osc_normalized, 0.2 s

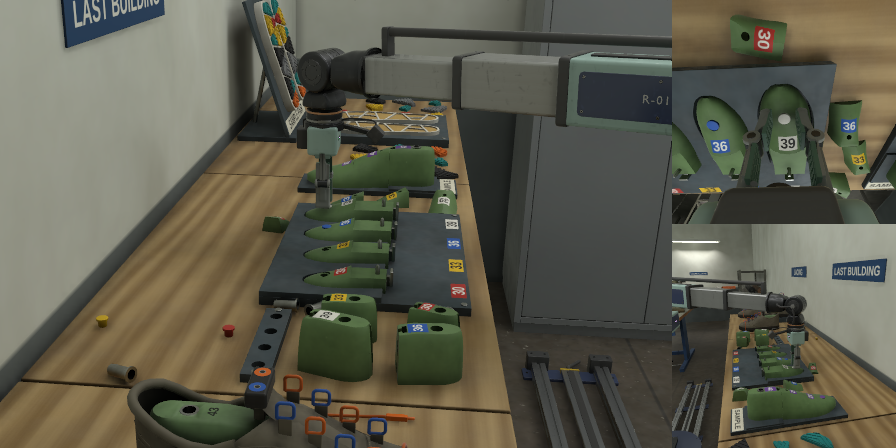R 694 -388 56, -1 0 -100, 0 -100 0, 28. Camera 547 1041 517, 8 -94 -34, -100 -9 2

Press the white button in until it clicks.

[0.000, 0.000, 0.003, 0.000, 0.000, 0.000, 0.41]
